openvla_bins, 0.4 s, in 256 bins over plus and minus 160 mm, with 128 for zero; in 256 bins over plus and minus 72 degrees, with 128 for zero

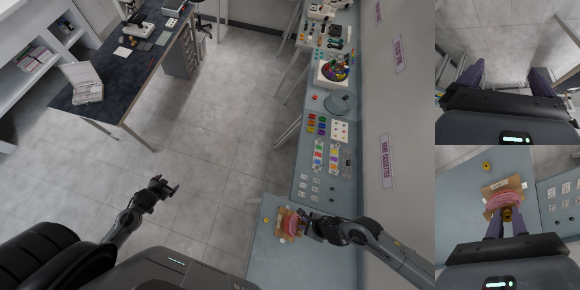R 396 365 700, 0 36 93, 48 -82 32, 22. L -254 194 783, 9 -8 99, -86 -50 4, 94. Base. Camera 983, 0 -36 -93

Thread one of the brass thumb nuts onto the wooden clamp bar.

128 130 133 128 128 128 0 128 128 128 128 128 128 255 128 128 128
